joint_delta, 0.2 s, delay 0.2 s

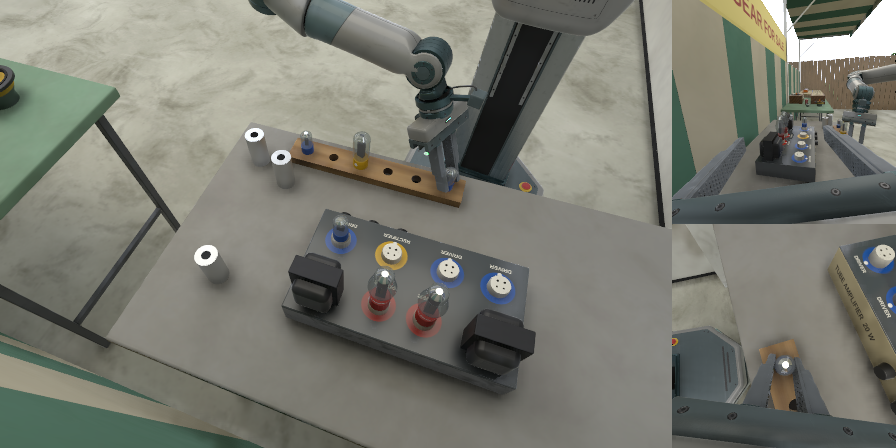R joints 81 40 -102 129 -117 57 -157, 479 -60 42, 14 39 -91, 94 -33 0, 28. L joints 31 39 4 82 117 -83 125, 660 340 254, 32 -94 -7, -94 -33 11, 128. Torso joints 650. Base. Camera 1045 -39 701, -47 -25 -85, -44 90 -2

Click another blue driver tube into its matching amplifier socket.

R511501505505514506500472 B500500500
